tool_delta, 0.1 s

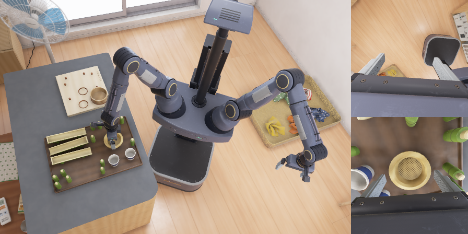R -168 1450 689, 0 100 -1, -14 1 99, 110. L 688 1235 460, 0 100 0, -96 0 28, 110. Camera 1509, 10 86 50, 99 -12 0

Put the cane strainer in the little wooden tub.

R500500506 L500500500
